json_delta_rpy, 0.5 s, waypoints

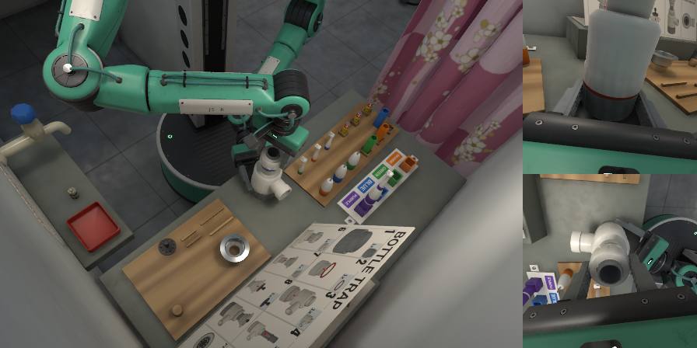R 542 -173 965, 0 -2 -100, -91 -42 1, 53. L 537 -175 820, 97 -23 -9, -23 -97 0, 71. Base. Camera 887 -514 1696, -37 34 -86, 52 85 11

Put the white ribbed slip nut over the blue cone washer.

{"right": {"position": {"x": -0.2, "y": -0.3, "z": -24.0}, "rotation": {"roll": 0.2, "pitch": 0.1, "yaw": 0.1}, "grip": 0.43}, "left": {"position": {"x": 0.3, "y": 0.2, "z": 0.0}, "rotation": {"roll": 0.0, "pitch": 0.3, "yaw": 0.6}, "grip": 0.58}, "base": {"forward": 0.1, "left": 0.0, "turn_left": 0.0}}
